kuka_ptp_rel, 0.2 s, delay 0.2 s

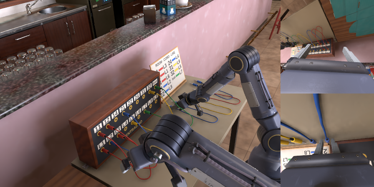R joints -21 32 -44 111 -41 -15 35, 581 -328 19, 76 -9 -64, 12 99 0, 26. L joints -21 -28 -17 91 -10 84 -32, 312 331 326, 53 -28 -80, 47 88 0, 110. Torso joints 323. Base. Camera 3 719 832, 53 -68 -51, -81 -57 -8

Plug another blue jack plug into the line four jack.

R: PTP_REL {A1 -0.07, A2 -0.02, A3 -0.04, A4 0.05, A5 0.05, A6 0.04, A7 -0.03}
R: GRIP(0.0)
